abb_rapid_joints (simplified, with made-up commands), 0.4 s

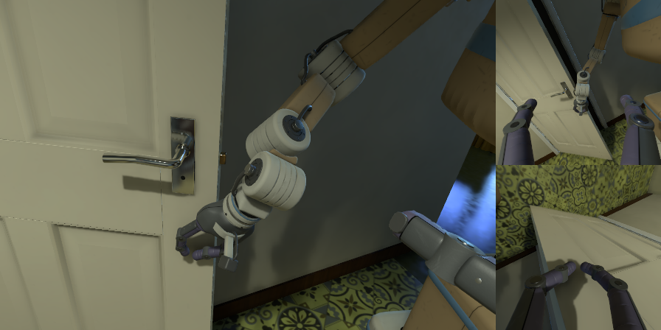R joints 35 20 -70 79 -25 -78 91, 435 -222 723, 46 -31 -83, 88 3 48, 6, tips 0 -12 146, 0 11 147. L joints -6 60 -15 131 -33 24 113, 264 124 1037, 16 -98 -10, -92 -11 -38, 126, tips 0 75 146, 0 -74 147. Torso joints 532. Camera 434 239 1162, -15 -86 -49, -99 13 8
T_ROB_R: MoveAbsJ [34.9,20.1,-70.1,79.5,-24.9,-78.2,91.4], v10, fine, tool0;
T_ROB_R: g_MoveTo 6.1;
T_ROB_R: Set_thumb [0.0,-12.0,146.1];
T_ROB_R: Set_index [0.0,10.7,146.8];
T_ROB_L: MoveAbsJ [-6.3,59.8,-14.6,131.4,-33.4,23.8,112.9], v10, fine, tool0;
T_ROB_L: g_MoveTo 126.1;
T_ROB_L: Set_thumb [0.0,74.6,146.0];
T_ROB_L: Set_index [0.0,-74.1,146.5];
Set_torso [531.6];

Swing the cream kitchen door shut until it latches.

T_ROB_R: MoveAbsJ [34.3,22.8,-69.9,81.4,-25.1,-78.1,91.2], v50, fine, tool0;
T_ROB_R: g_MoveTo 6.3;
T_ROB_R: Set_index [0.0,11.0,146.9];
T_ROB_L: MoveAbsJ [-6.2,59.8,-14.6,131.4,-33.4,23.8,112.9], v10, fine, tool0;
